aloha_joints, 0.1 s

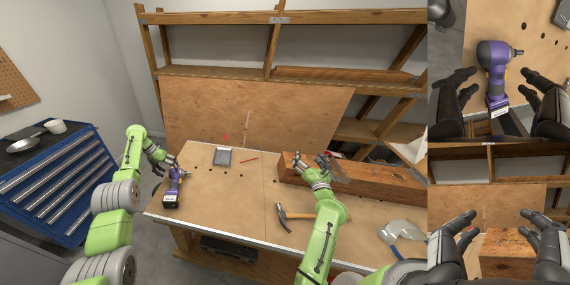R joints 39 -27 53 87 65 -38 50, 579 -460 235, 97 -22 3, -22 -97 0, 76, tips 19 -46 147, 18 45 146, -18 45 146, -18 -45 146. L joints 11 40 48 10 69 -128 127, 652 205 102, -2 -40 -92, -4 -92 40, 76, tips 18 46 147, 18 -46 147, -18 -46 147, -18 46 147. Torso joints 744. Base. Camera 120 -4 703, 78 -4 -62, -5 -100 0
[0.186, 0.692, 0.837, 0.171, 1.206, -2.229, 2.210, 0.60, 0.018, 0.046, 0.147, 0.018, -0.046, 0.147, -0.018, -0.046, 0.147, -0.018, 0.046, 0.147, 0.688, -0.469, 0.919, 1.515, 1.135, -0.666, 0.878, 0.60, 0.019, -0.046, 0.147, 0.018, 0.045, 0.146, -0.018, 0.045, 0.146, -0.018, -0.045, 0.146, 0.744, 0.000, 0.000, 0.000]

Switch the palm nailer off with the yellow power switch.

[0.184, 0.667, 0.832, 0.195, 1.179, -2.198, 2.193, 0.61, 0.019, 0.046, 0.146, 0.018, -0.047, 0.147, -0.018, -0.046, 0.147, -0.018, 0.046, 0.147, 0.689, -0.470, 0.918, 1.516, 1.136, -0.666, 0.877, 0.60, 0.019, -0.046, 0.147, 0.018, 0.045, 0.146, -0.018, 0.045, 0.146, -0.018, -0.045, 0.146, 0.744, 0.000, 0.000, 0.000]
